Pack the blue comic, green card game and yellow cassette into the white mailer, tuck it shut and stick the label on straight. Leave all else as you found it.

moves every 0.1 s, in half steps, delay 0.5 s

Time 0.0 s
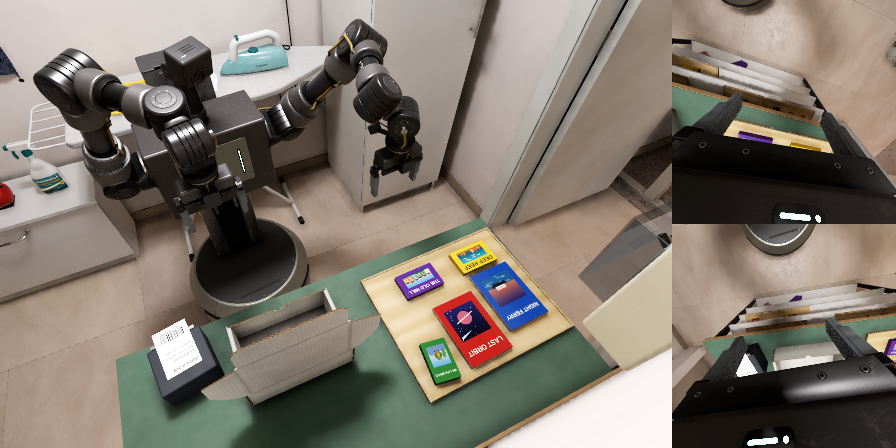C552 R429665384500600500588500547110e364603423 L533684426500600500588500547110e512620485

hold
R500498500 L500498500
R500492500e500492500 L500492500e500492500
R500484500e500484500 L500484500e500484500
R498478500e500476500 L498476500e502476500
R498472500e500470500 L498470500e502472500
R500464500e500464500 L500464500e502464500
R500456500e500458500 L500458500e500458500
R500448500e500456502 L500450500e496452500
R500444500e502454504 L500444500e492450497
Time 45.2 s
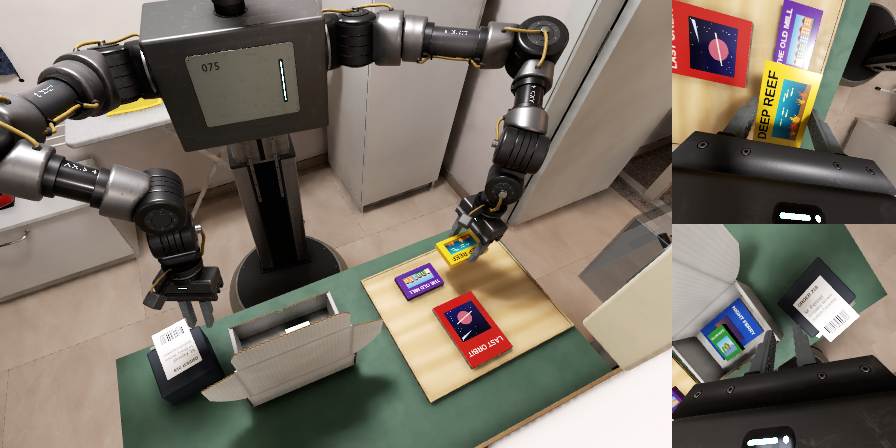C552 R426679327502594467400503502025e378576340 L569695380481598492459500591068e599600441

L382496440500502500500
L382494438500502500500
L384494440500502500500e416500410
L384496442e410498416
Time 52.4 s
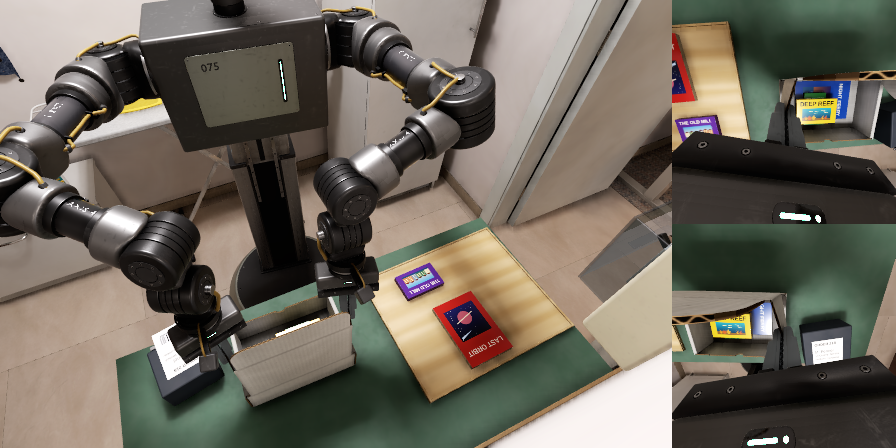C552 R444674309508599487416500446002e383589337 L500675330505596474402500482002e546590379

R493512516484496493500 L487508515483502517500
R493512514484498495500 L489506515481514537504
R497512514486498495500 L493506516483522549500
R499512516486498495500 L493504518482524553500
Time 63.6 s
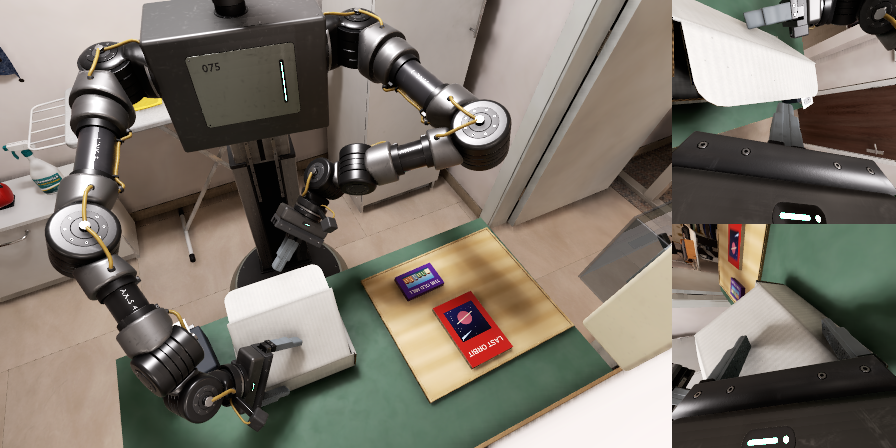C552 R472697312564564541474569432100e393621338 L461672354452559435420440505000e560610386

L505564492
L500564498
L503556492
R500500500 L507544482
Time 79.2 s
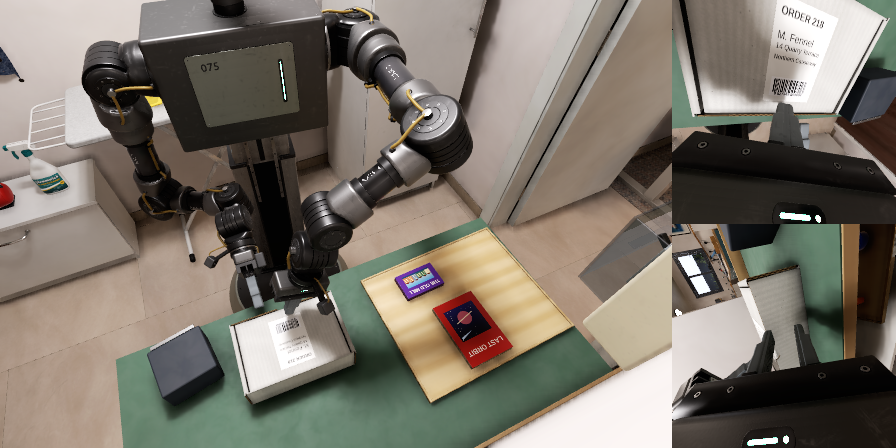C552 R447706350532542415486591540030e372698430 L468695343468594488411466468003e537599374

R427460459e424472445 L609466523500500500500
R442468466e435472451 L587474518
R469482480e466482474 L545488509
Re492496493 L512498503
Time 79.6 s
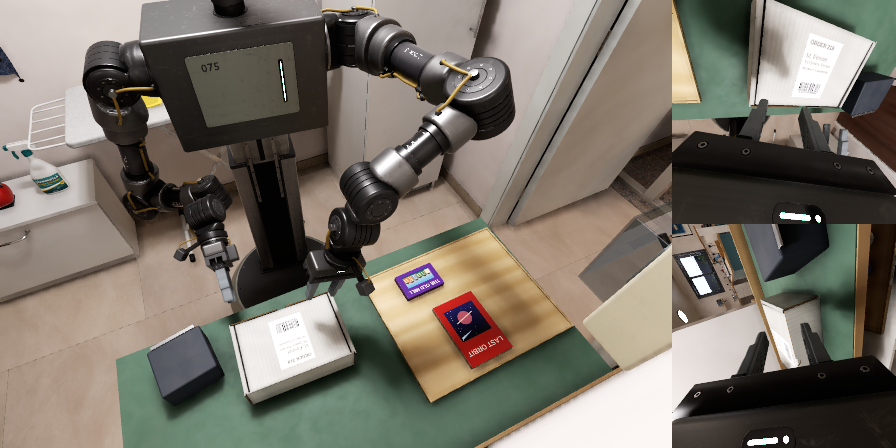C552 R432695347532542415486591540046e362697429 L488683346468594489412466468044e554589383

hold
hold
hold
hold
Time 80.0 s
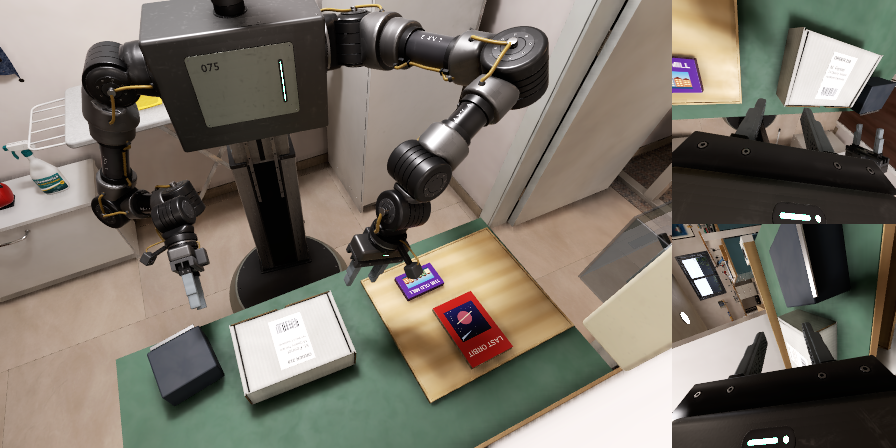C552 R419688340532543415486590540050e346691418 L508677351468594488412466468050e571583397

hold
hold
hold
hold
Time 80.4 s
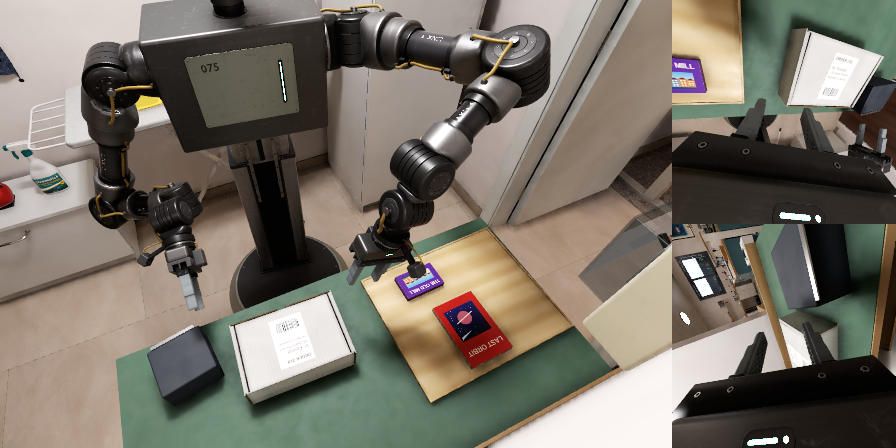C552 R419688340532543415486591540050e346691418 L508677351468594489412466468050e571583397

L500500500
hold
hold
hold
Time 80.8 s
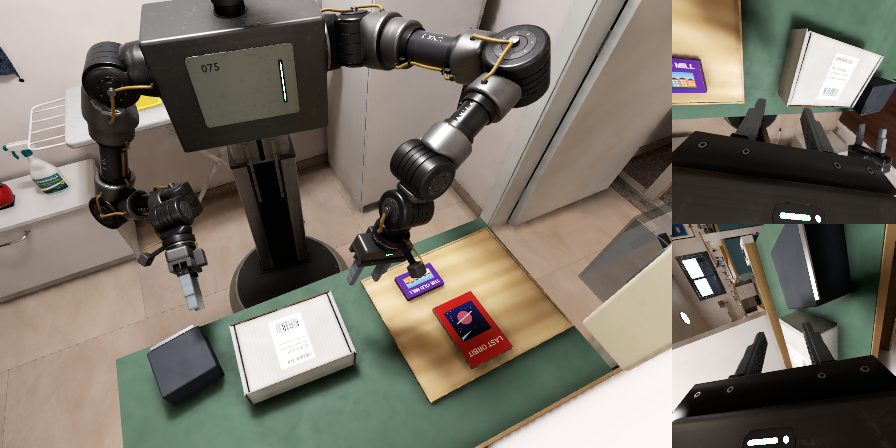C552 R419688340532543415486591540050e346691418 L508677351468594489412466468050e571583397

hold
hold
hold
hold
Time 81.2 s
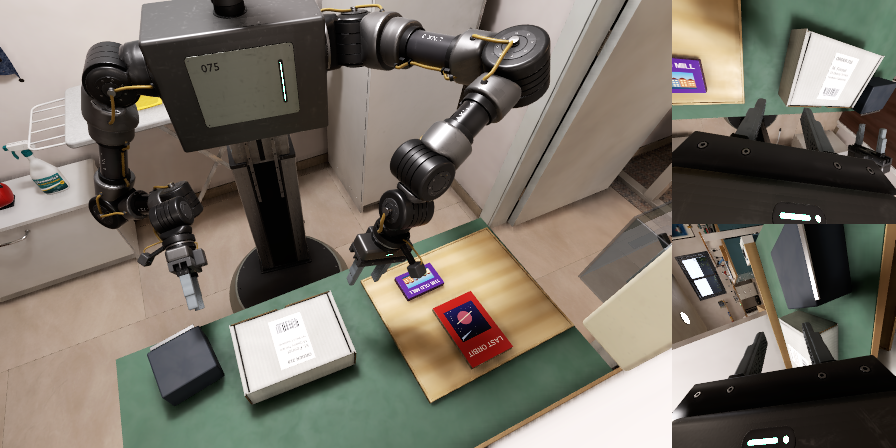C552 R419688340532542415486591540050e346691418 L508677351468594489412466468050e571583397

done
